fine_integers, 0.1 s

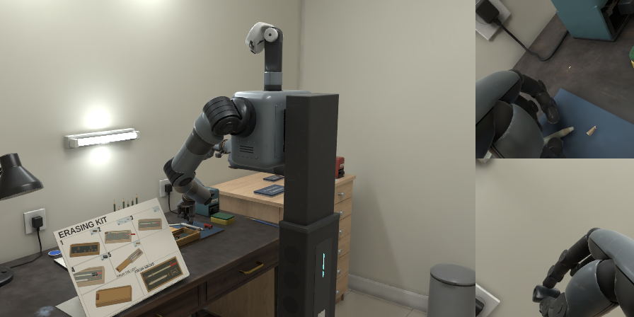R 615 -225 304, 71 -8 -70, 71 4 71, 3, tips 17 32 123, 24 58 125, 6 45 63, -14 43 57. L 573 -92 15, -1 1 -100, -92 39 1, 7, tips 17 -30 108, 25 -63 109, 6 -44 75, -13 -40 67. Base. Camera -901 1301 696, 64 -75 -19, -76 -65 0
61542,-22486,30417,17277,17350,6375,251,1694,3229,12310,2446,5772,12468,560,4488,6303,-1358,4309,5672,57300,-9206,1532,-17368,26167,203,704,1697,-2990,10783,2540,-6286,10905,560,-4403,7489,-1311,-4026,6671,0,0,0

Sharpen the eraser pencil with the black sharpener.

61535,-22482,30433,17278,17350,6376,57,2067,4729,11815,2344,4246,11853,560,4490,6294,-1349,4318,5675,57315,-9208,1443,-17368,26163,189,678,1706,-3019,10863,2524,-6245,10939,560,-4404,7499,-1330,-4019,6644,5,-3,2
